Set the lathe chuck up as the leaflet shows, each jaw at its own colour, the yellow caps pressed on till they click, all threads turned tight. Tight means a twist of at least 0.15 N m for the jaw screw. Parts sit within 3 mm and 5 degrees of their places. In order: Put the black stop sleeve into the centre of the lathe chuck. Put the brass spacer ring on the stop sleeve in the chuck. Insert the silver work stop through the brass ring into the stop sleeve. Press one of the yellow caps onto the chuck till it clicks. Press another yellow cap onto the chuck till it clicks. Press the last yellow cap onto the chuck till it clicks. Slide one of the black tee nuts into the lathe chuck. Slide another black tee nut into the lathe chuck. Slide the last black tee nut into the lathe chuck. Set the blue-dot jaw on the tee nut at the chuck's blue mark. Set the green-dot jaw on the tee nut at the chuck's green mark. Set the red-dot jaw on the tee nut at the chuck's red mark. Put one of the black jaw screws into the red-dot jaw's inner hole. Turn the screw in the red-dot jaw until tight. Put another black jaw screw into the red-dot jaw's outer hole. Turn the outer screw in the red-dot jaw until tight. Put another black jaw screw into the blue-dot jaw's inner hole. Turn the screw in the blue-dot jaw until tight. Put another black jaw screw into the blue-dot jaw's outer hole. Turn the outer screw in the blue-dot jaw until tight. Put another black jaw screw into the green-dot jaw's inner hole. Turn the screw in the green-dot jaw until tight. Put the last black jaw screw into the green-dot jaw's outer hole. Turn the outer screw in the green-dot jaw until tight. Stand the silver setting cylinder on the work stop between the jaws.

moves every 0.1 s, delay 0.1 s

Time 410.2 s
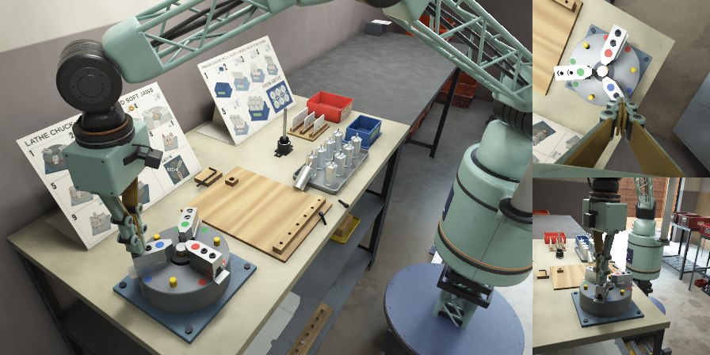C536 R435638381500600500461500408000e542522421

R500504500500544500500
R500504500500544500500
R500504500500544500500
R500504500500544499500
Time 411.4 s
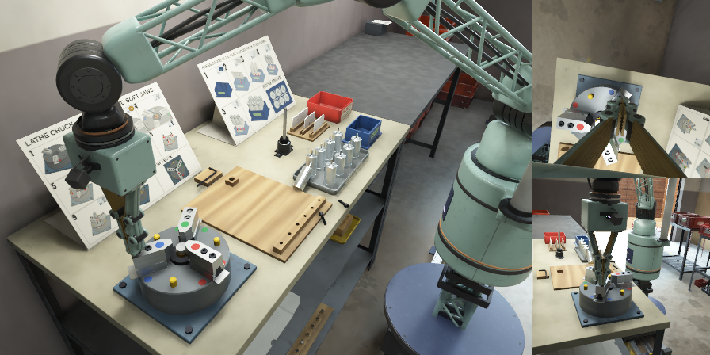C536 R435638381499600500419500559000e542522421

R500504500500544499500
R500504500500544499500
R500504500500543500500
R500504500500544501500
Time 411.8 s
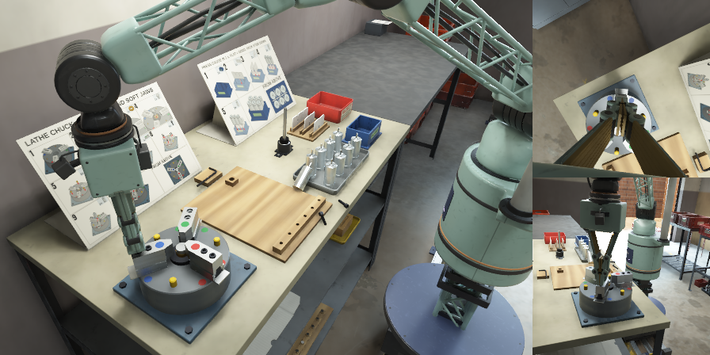C536 R435638381500600500477500597000e541522421

R500504500500544500500
R500504500500544499500
R500504500500543499500
R500504500500544501500
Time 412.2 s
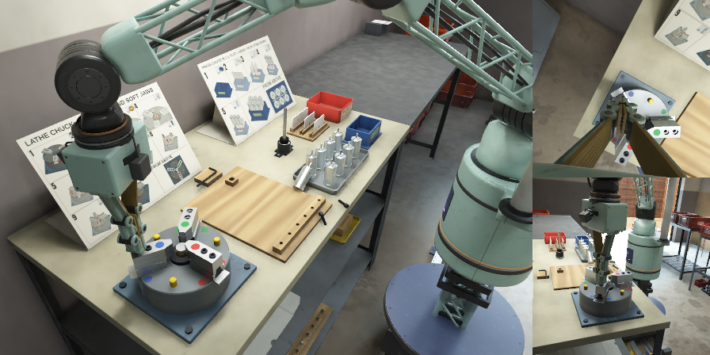C536 R435638381500600500537499593000e541522421

R500504500500544501500
R500504500500544500500
R500504500500544499500
R500504500500544500500
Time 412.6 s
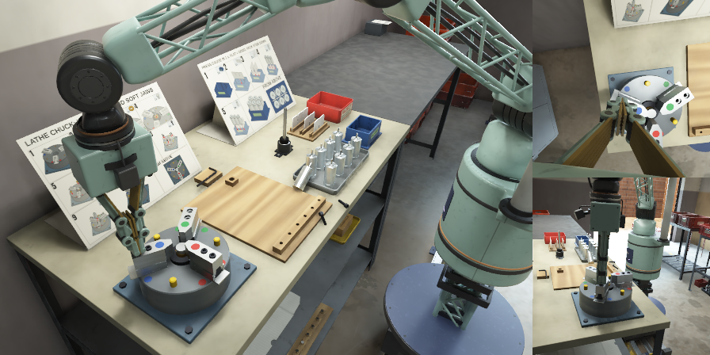C536 R435638381500600501585500553000e541522421

R500504500500544501500
R499504500500544500500
R499504500500543500500
R499505500500544500500
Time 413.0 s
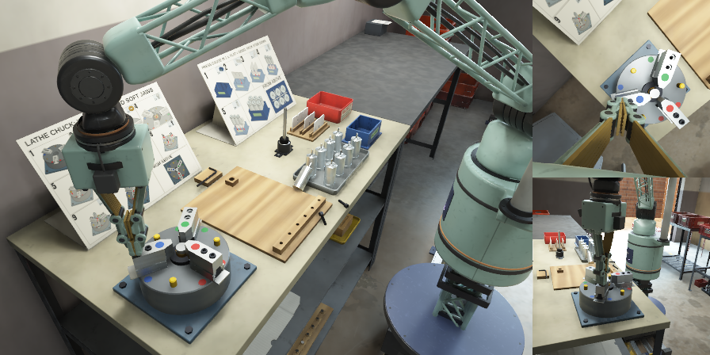C536 R435638381500600501600500493000e541522421

R500505500500544501500
R500505500499544500500
R500504500500536500500
R500504500500519500500
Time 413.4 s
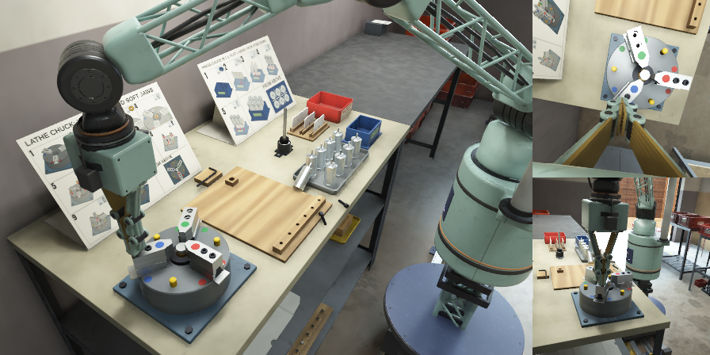C536 R435638381500600500582500443000e542522421

hold
hold
R500502500500501499500
R500500500500498499500
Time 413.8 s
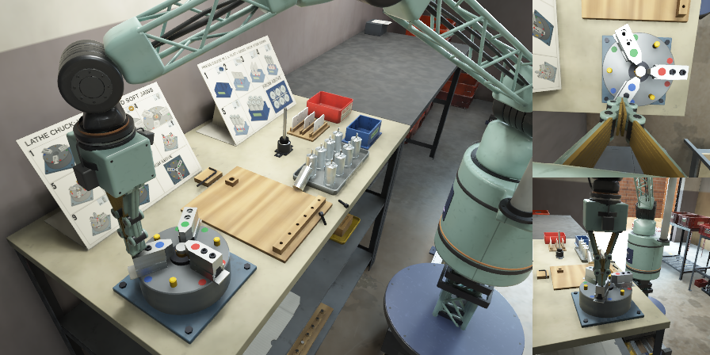C536 R435638381500600500576500436000e542522421

R500499500500484500500
R500499500500468500500
R500500500500459500500
R500501500500457500500
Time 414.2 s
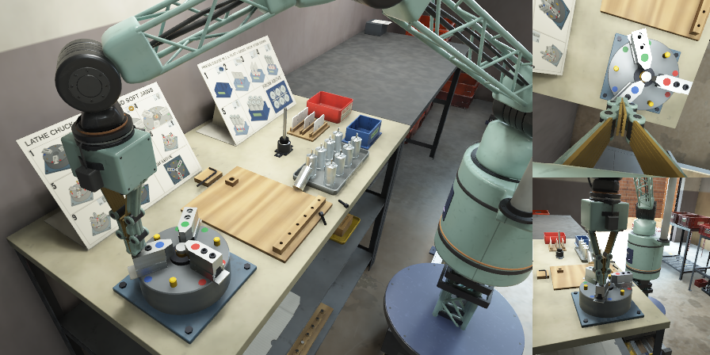C536 R435638381500600500595500470000e541522421

R500500500500457500500
R500500500500457500500
R500500500500458500500
R500500500500458500500
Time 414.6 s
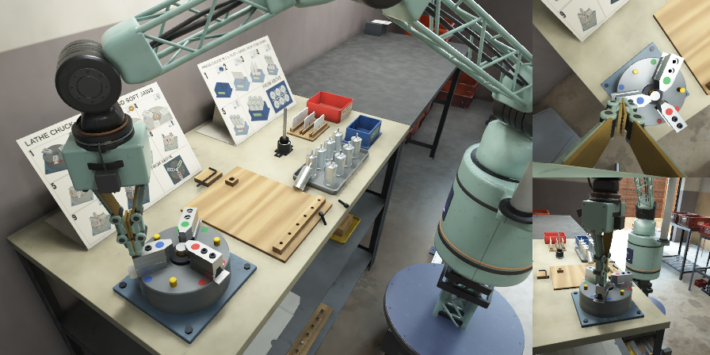C536 R435638381500600500595500531000e542522421

R500500500500457500500
R500501500500457500500
R500500500500457500500
R500500500500458500500
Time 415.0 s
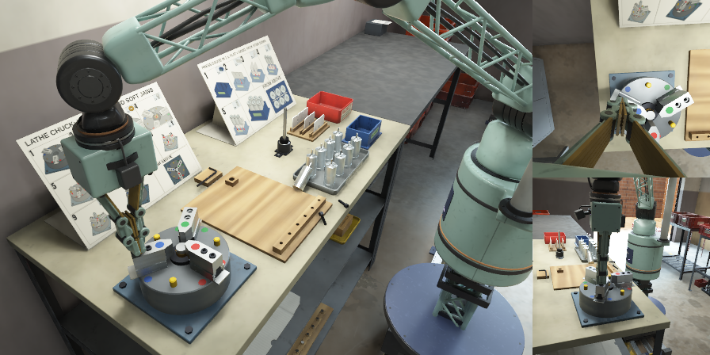C536 R435638381500600500559500581000e542522421

R500500500500458500500
R500499500500458500500
R500500500500457500500
R500500500500457500500
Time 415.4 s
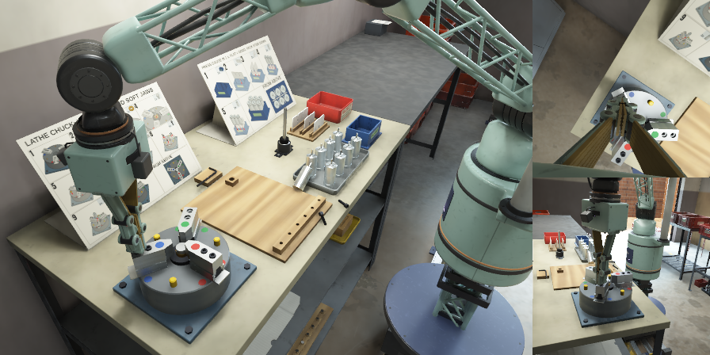C536 R435638381500600500509500600000e542521421

R500500500501457500500
R500500500501458500500
R500500500500458500500
R500500500500458500500
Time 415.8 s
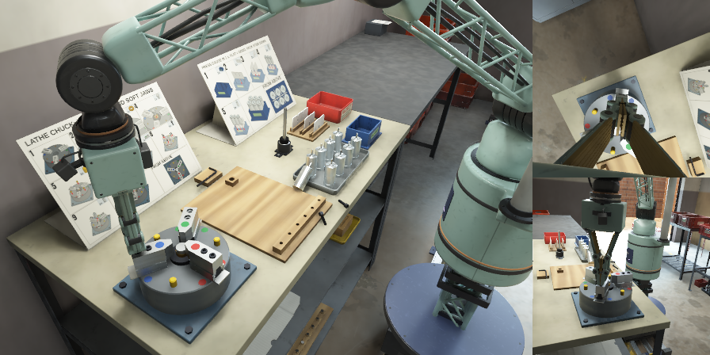C536 R435638381500600500449499586000e542522421

R500500500500457500500
R500500499500457500500
R499500500500458500500
R500500500500458500500
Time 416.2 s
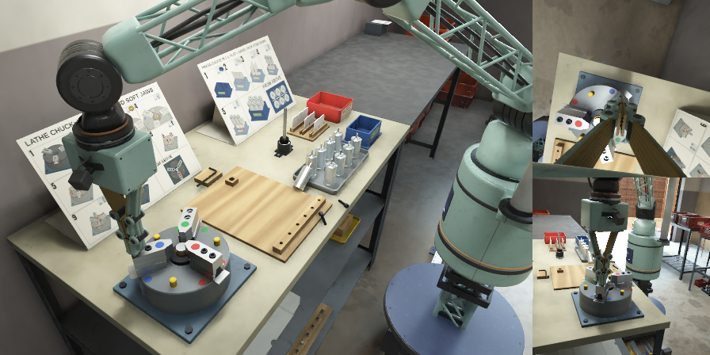C536 R435638381500600500408500539000e542521421

R500500500500458500500
R500500500500457500500
R500500500500458500500
R500501500500457500500
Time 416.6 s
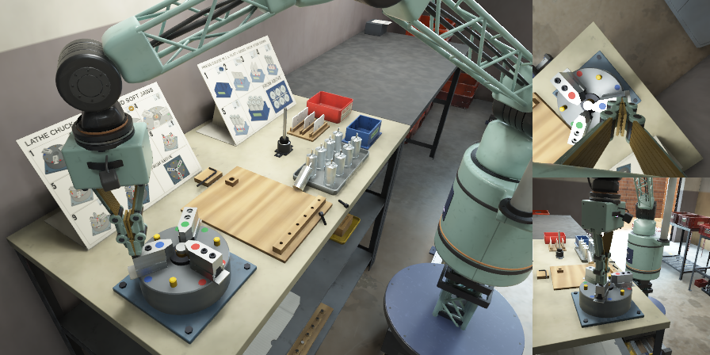C536 R435638381500600500404500471000e542522421

R500500500500457500500
R500500500501458500500
R500500500501458500500
R500500500500458500500
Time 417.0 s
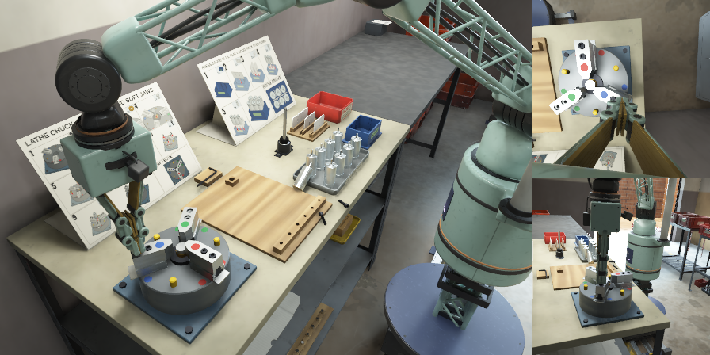C536 R435638381500600501440500420000e541522421

R500500501500457500500
R500501500500462500500
R500503499500478500500
R500505500500499500500
